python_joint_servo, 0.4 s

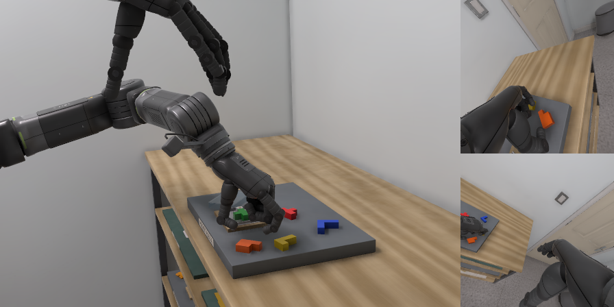R joints 145 44 -85 85 -86 100 -138, 508 -238 339, 0 0 -100, 100 0 0, 96, tips 15 -12 123, 21 106 124, 4 106 125, -13 107 122, -28 104 102. L joints 114 24 -95 88 78 -61 41, 607 12 53, 0 0 -100, -88 48 0, 30, tips 16 -16 107, 16 -78 108, 6 -43 74, -10 -40 66, -21 -39 59. Torso joints 162. Camera 562 -812 401, 2 97 -24, 100 -4 -6
right.servo_j([2.531, 0.769, -1.491, 1.492, -1.498, 1.739, -2.409])
right.gripper.move(0.096)
right.move_thumb(0.015, -0.012, 0.123)
right.move_index(0.021, 0.106, 0.124)
right.move_middle(0.004, 0.106, 0.125)
right.move_ring(-0.013, 0.107, 0.122)
right.move_little(-0.028, 0.104, 0.102)
left.servo_j([1.985, 0.415, -1.664, 1.529, 1.361, -1.059, 0.716])
left.gripper.move(0.030)
left.move_thumb(0.016, -0.016, 0.107)
left.move_index(0.016, -0.078, 0.108)
left.move_middle(0.006, -0.043, 0.074)
left.move_ring(-0.010, -0.040, 0.066)
left.move_little(-0.021, -0.039, 0.059)
torso.move(0.162)

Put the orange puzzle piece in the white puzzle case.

left.servo_j([1.969, 0.417, -1.671, 1.537, 1.341, -1.047, 0.728])
left.gripper.move(0.029)
left.move_index(0.015, -0.078, 0.107)
left.move_middle(0.006, -0.044, 0.074)
